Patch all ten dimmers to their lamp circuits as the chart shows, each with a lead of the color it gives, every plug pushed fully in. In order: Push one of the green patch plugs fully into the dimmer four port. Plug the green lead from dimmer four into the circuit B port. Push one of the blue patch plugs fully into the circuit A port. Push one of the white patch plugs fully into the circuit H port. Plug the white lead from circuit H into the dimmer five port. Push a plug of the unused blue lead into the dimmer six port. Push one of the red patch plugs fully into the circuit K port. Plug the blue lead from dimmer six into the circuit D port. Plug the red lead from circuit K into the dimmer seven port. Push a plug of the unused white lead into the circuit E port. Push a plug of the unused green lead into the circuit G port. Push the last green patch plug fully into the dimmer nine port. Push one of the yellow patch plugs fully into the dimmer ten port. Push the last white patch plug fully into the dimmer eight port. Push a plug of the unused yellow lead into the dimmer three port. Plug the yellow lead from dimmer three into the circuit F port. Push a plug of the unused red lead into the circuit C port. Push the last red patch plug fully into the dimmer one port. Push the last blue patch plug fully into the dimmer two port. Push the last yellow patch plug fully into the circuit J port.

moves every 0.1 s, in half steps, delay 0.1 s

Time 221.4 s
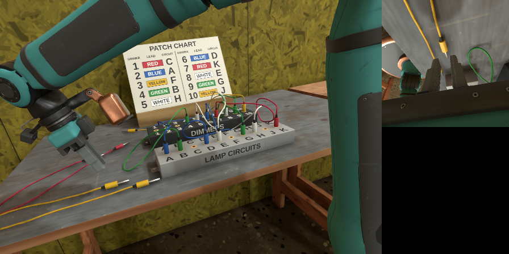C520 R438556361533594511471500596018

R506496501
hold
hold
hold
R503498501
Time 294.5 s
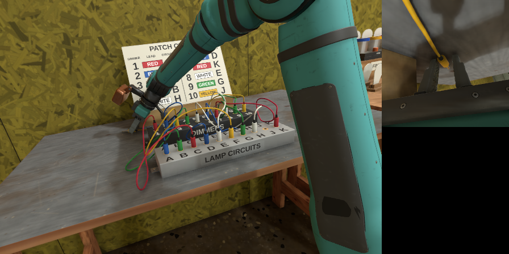C520 R430569453436577506491500400025

hold
R502496499500500500475
hold
hold
hold
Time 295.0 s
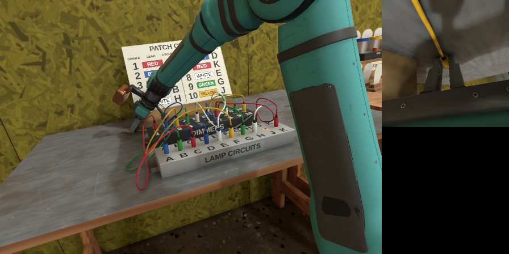C520 R430569453436577506491500400012

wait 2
R502486499501500494500
R502468499499500488500
R505436497499496477500
R512406497498490468500
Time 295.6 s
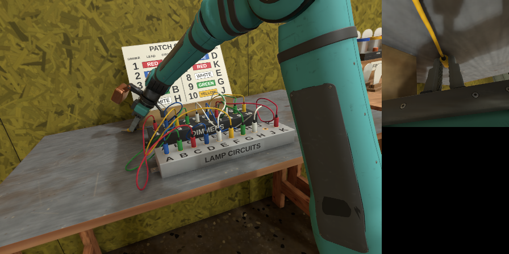C520 R430567453439579506491500400012

R520374494500480460500
R530352495500472457500
R538340492501466458500
R548338492502460460500
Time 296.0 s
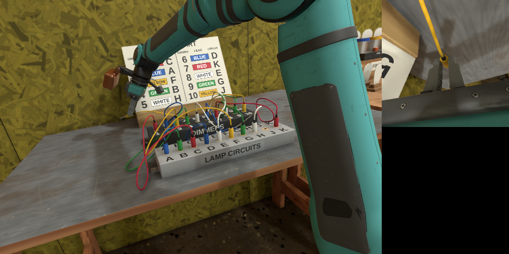C520 R432549453456590500502501400012

R563352490505458461500
R578372487506456462500
R600398482509456463500
R620420478511454462500
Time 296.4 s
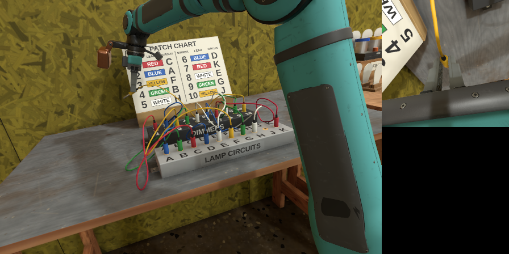C520 R442527451476597495524501403012

R642446476513454462500
R656468471515454464500
R665484463517454465500
R667494455518454466500
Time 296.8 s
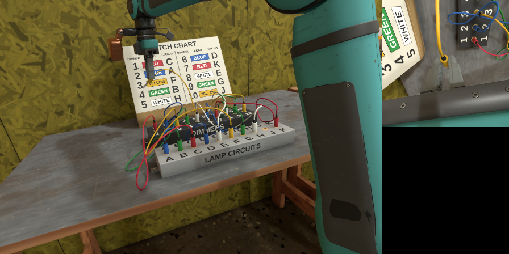C520 R463518448496600499547501412012

R666498446521454467500
R661500439523454470500
R658500431525454472500
R655500422526454473500
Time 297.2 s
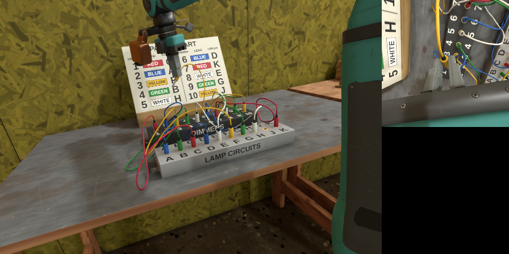C520 R488518440512599512567501426012

R651500417527456475500
R649500413529456476500
R647500410531456477500
R646500408533456481500
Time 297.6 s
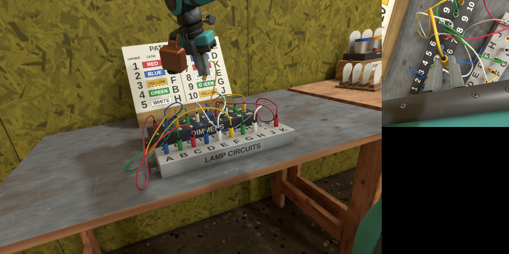C520 R512518428519593530583501444012

R643500405532456483500
R641502405533456485500
R630508410532458486500
R615520417533458488500
